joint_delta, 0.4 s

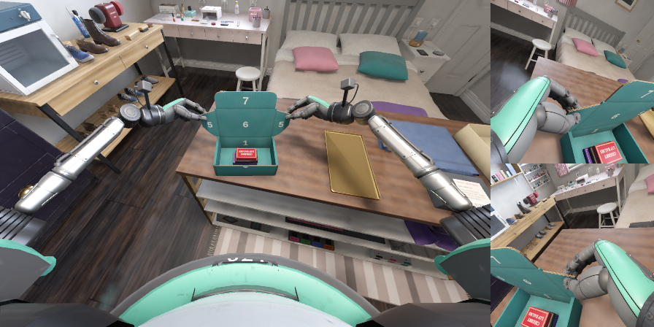R joints 33 46 -32 88 95 -40 23, 578 -154 998, 1 86 -51, 100 -1 0, 0, tips 15 38 124, 24 50 125, 7 51 125, -10 42 57, -22 42 51. L joints 33 47 -34 90 95 -37 25, 572 148 994, 1 -87 -50, -100 -1 1, 0, tips 15 -41 124, 24 -53 125, 6 -54 125, -10 -42 56, -22 -41 51. Torso joints 326. Base. Head 0 52. Camera 97 1 1373, 58 0 -81, 0 -100 0

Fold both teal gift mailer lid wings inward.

R419550496660097603969500t502516494i498493497m499492496r500502499l501499500 L418541503653068597986501t502484494i498507497m500507496r500498499l500500500 B500500500
